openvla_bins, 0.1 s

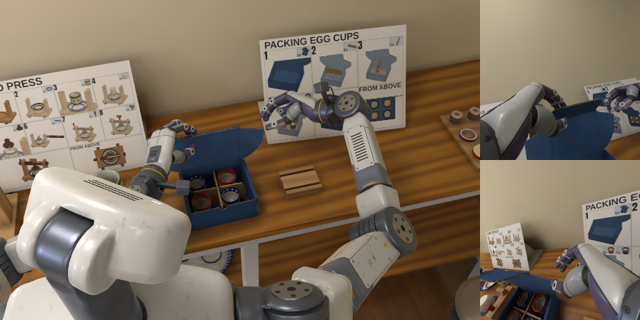R 71 -100 1249, -80 50 32, -21 -74 64, 22, tips 15 29 124, 23 66 126, 6 65 125, -10 40 66, -21 39 59. L -115 -46 1150, 51 -16 85, 20 98 7, 19, tips 16 -32 124, 25 -64 126, 7 -66 126, -10 -42 58, -21 -40 53. Base. Camera 1065, -3 -67 -74

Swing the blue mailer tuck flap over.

128 128 128 128 128 128 58 128 128 128 128 128 128 128 128 128 128 128 128 128 128 128 127 123 126 119 130 126 56 128 128 128 128 131 128 128 128 128 128 128 127 128 128 128 128 128 128
